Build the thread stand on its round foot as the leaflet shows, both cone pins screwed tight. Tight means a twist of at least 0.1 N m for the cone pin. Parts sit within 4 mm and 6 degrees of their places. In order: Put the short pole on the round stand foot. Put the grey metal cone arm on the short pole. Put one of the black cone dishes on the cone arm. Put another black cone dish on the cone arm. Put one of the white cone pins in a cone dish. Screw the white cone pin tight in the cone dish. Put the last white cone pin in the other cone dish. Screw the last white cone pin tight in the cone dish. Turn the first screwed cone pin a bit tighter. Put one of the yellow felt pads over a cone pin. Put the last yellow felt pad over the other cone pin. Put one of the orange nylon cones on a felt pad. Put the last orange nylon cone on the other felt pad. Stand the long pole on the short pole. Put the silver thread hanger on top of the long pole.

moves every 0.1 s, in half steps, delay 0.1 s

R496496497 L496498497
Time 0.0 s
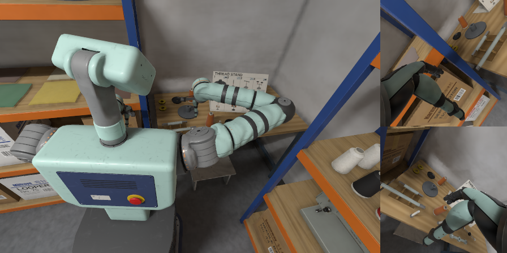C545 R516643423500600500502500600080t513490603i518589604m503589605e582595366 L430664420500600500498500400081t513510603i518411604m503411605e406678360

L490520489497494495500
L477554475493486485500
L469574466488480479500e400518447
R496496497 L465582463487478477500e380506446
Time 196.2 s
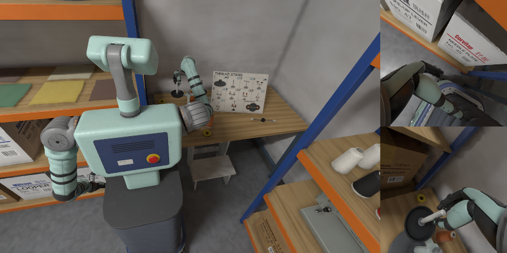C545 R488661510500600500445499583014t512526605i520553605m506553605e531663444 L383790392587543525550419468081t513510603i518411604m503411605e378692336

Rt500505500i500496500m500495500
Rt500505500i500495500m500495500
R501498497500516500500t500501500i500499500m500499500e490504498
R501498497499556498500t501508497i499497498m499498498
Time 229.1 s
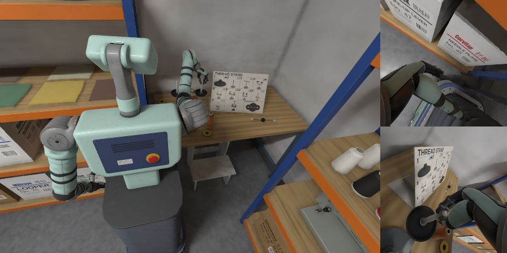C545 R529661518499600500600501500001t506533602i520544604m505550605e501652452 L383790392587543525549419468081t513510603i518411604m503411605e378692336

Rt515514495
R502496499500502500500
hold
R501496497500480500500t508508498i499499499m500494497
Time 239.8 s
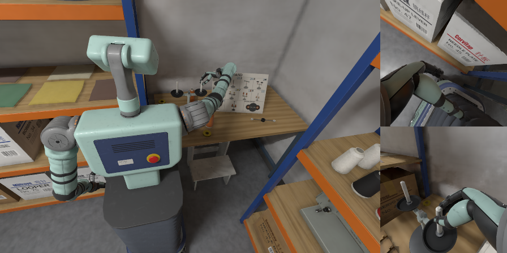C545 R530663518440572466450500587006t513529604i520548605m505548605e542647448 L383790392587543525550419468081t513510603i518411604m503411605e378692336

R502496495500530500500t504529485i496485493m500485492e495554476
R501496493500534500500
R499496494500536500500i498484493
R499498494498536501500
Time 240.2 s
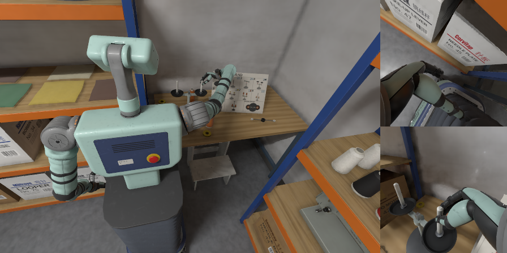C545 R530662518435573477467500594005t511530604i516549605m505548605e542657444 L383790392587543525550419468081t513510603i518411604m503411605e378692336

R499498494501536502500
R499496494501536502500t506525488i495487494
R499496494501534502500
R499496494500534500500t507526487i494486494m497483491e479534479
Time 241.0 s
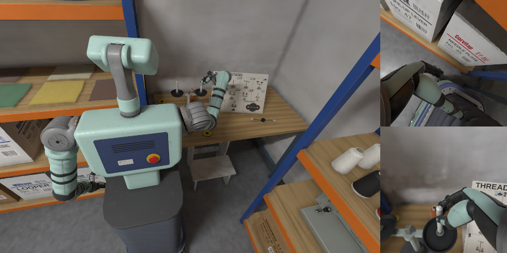C545 R530662517433572515521500598004t510532603i523547605m508550606e536674432 L383790392587543525550419468081t513510603i518411604m503411605e378692336

R497496495500536500500
R497498495501536502500t512525487
R497498495501532502500
R498496496502520499500t515524488i494484492m498478487
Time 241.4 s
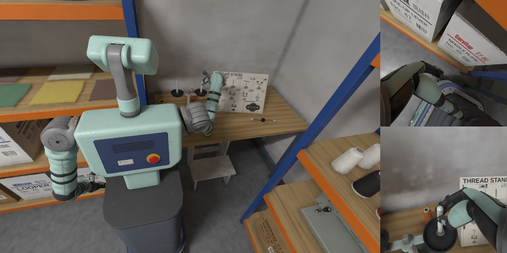C545 R530662517439572533547500588002t507534602i522547605m506551607e531679428 L383790392587543525550419468081t513510603i518411604m503411605e378692336

hold
hold
Rt515521490m499481489
Rt515524488i491483491m499480488
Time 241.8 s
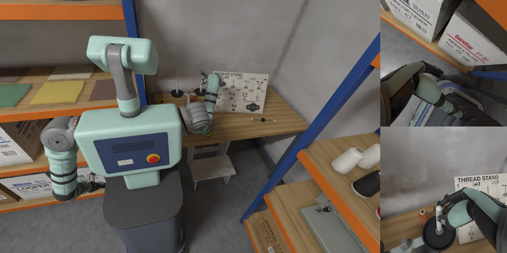C545 R530662517443573538555499584001t508534602i525546605m505550606e529680427 L383790392587543525550419468081t513510603i518411604m503411605e378692336

Ri491482490
Rt511516493i493486493m499486492
Rt503504499i501494498m500497499
R499494498t500499500i504498499m500501500
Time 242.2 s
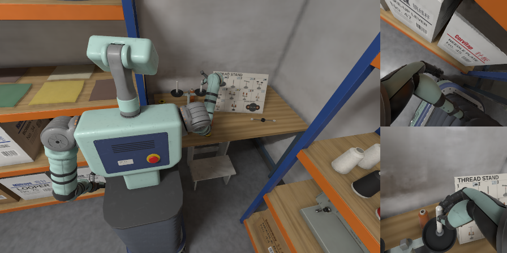C545 R530662517443573538555499584003t509533602i521548606m505549606e529680427 L383790392587543525550419468081t513510603i518411604m503411605e378692336

Rt500499500i501500499m500502500
R499494498t500498500i501501499m500502500
Rt501498500i500502500m500503500
R501488497t502492501i500508500m500506500e493496508
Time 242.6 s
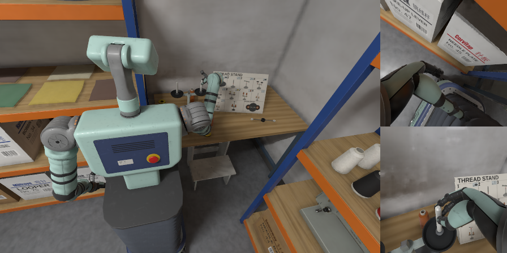C545 R530662517442572538555499584006t508531602i526549605m505551606e529680427 L383790392587543525550419468081t513510603i518411604m503411605e378692336

R501468497t504484501i497514499m500510499
R506450499t504487502i496511500
R531446505t502493501i497506500
R559452512t501498501i497501501
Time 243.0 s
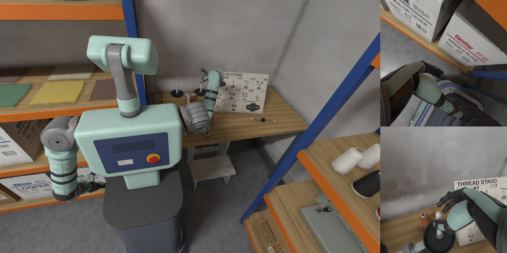C545 R531656517442572538555499584029t511519604i524561605m505560605e529678431 L383790392587543525550419468081t513510603i518411604m503411605e378692336

R580466516
R589482516
R587486517
R583488517i499500500
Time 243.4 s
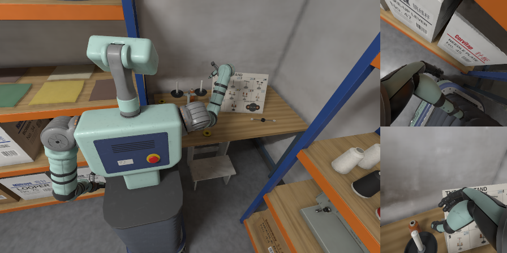C545 R547649521442572538554500584033t512517605i521562606m505562605e539669436 L383790392587543525550419468081t513510603i518411604m503411605e378692336

R570490514500502500500
R556490511e520472510
R543492507
R530494504
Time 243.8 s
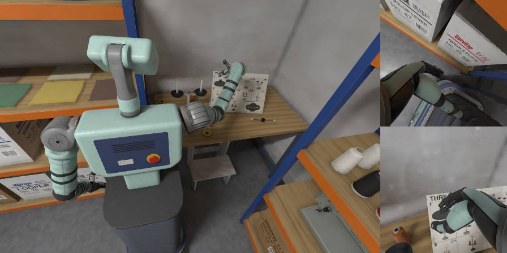C545 R563647524442572538555500584033t512517605i520562606m505562605e546662438 L383790392587543525550419468081t513510603i518411604m503411605e378692336

R514494502
hold
hold
R498496496
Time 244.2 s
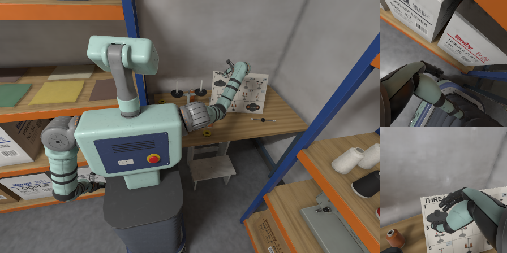C545 R567647525442572538555500584033t512517605i520562606m505562605e548659439 L383790392587543525550419468081t513510603i518411604m503411605e378692336

B500502505
B498506516
B495511530
B493516543
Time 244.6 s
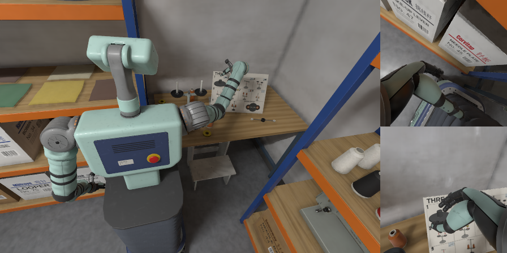C545 R563648527441572537553500585033t512517605i520562606m505562605e545660440 L382790390586543527551419469081t513510603i518411604m503411605e377692334

B491520555
B490524563
B489526569
B488526572
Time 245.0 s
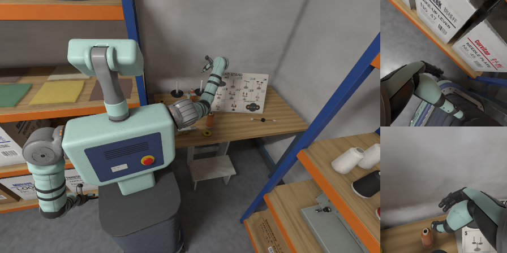C545 R527647536436572527539500592033t512517605i520562606m505562605e523660447 L370790371581543541555419478081t513510603i518411604m503411605e374692316

B488525570
B489525567
B490523561
B492519551
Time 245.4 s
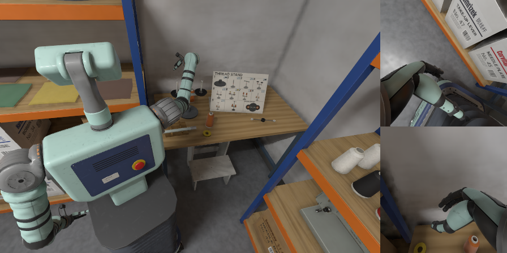C545 R477647538432572513518500598033t512517605i520562606m505562605e493660451 L359790344570543557558419490081t513510603i518411604m503411605e376692291

B494514539
B496509525
B498504511
hold
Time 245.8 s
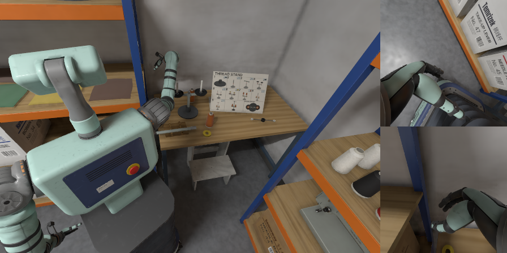C545 R448647535431572504506500600033t512517605i520562606m505562605e476660451 L356790328562543565559419497081t513510603i518411604m503411605e379692277

hold
hold
hold
hold
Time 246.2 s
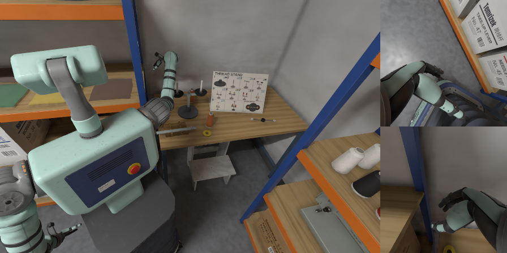C545 R448647535431572504506500600033t512517605i520562606m505562605e475659451 L356790328562543565559419497081t513510603i518411604m503411605e379692277

R504524498500506496500t500495500i500504500m500504500
R506556504498514492500t500490500i500510500m500510500
R507578506497520488500t500485500i500515500m500515500
R510590507498524486500t500484500i500515500m500515500
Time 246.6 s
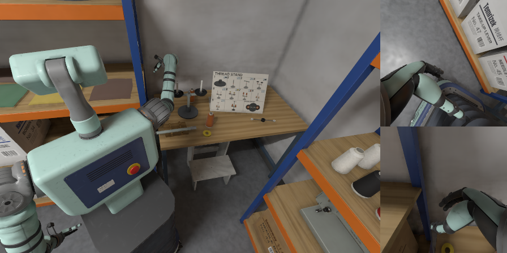C545 R449654536433574507511500599041t512513605i520566606m505566605e475663449 L356790328562543565559419497081t513510603i518411604m503411605e379692277

R511596506497524484500
R511598506497526484500
R510600507497526484500
R510600507497526484500
